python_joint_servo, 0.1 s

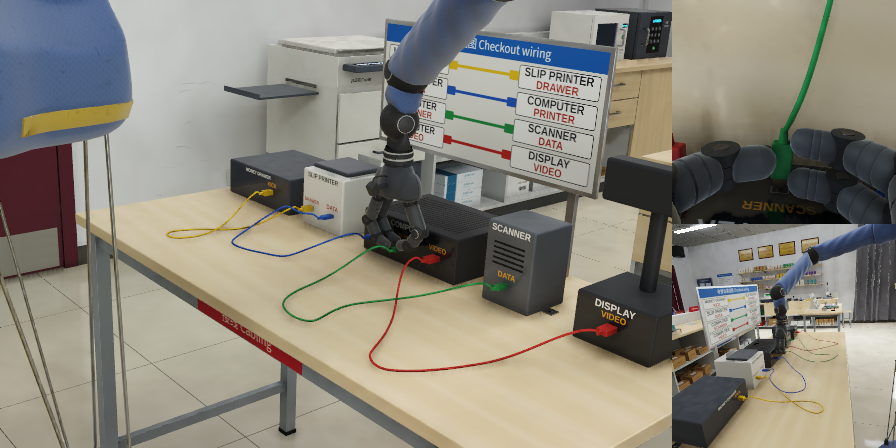R joints 84 34 -117 93 -59 -9 65, 758 -211 847, 4 -1 -100, 11 99 0, 8, tips 0 -17 159, 15 14 161, -15 14 160. Torso joints 889. Base. Camera -562 -1204 1426, 72 63 -31, 67 -74 4
arm.servo_j([1.464, 0.592, -2.043, 1.629, -1.031, -0.163, 1.132])
arm.gripper.move(0.008)
arm.move_thumb(0.000, -0.017, 0.159)
arm.move_index(0.015, 0.014, 0.161)
arm.move_middle(-0.015, 0.014, 0.160)
torso.move(0.889)
base.move(0.000, 0.000, 0.000)

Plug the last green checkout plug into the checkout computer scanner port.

arm.servo_j([1.462, 0.592, -2.040, 1.625, -1.028, -0.162, 1.136])
arm.gripper.move(0.000)
arm.move_thumb(0.000, -0.006, 0.152)
arm.move_index(0.015, 0.004, 0.155)
arm.move_middle(-0.015, 0.004, 0.155)
